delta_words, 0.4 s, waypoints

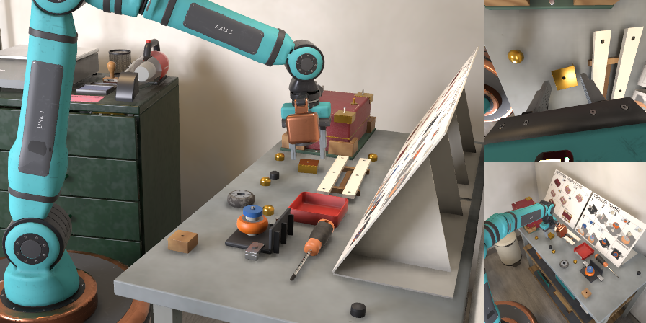R 164 488 1456, 10 100 1, 98 -9 -19, 57. Camera 1329, 0 33 94, 100 -1 0

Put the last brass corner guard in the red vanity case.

R right 2 down 13 away 1 tipleft 6
